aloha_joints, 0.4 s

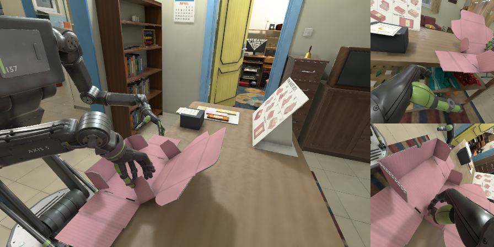R joints 51 21 -45 70 61 -76 -72, 573 -123 827, 32 -21 -92, -6 97 -24, 18, tips 21 53 120, 21 64 125, 4 106 125, -12 107 121, -28 104 102. L joints -9 21 17 92 74 -59 -7, 408 285 745, 10 -74 -67, -99 -13 0, 96, tips 56 13 116, 21 -106 124, 4 -106 125, -13 -107 122, -28 -104 102. Torso joints 419. Base. Camera 820 -457 1240, -25 85 -45, 95 31 5
[-0.158, 0.366, 0.305, 1.599, 1.300, -1.028, -0.120, 1.00, 0.056, 0.013, 0.116, 0.021, -0.106, 0.124, 0.004, -0.106, 0.125, -0.013, -0.107, 0.122, -0.028, -0.104, 0.102, 0.882, 0.362, -0.785, 1.224, 1.061, -1.320, -1.252, 0.19, 0.021, 0.053, 0.120, 0.021, 0.064, 0.125, 0.004, 0.106, 0.125, -0.012, 0.107, 0.121, -0.028, 0.104, 0.102, 0.419, 0.000, 0.000, 0.000]

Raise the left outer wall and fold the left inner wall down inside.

[-0.158, 0.366, 0.305, 1.599, 1.300, -1.028, -0.120, 1.00, 0.056, 0.013, 0.116, 0.021, -0.106, 0.124, 0.004, -0.106, 0.125, -0.013, -0.107, 0.121, -0.028, -0.104, 0.102, 0.837, 0.381, -0.793, 1.288, 1.042, -1.307, -1.219, 0.03, 0.022, 0.075, 0.105, 0.020, 0.046, 0.119, 0.004, 0.106, 0.126, -0.012, 0.107, 0.121, -0.028, 0.104, 0.102, 0.419, 0.000, 0.000, 0.000]
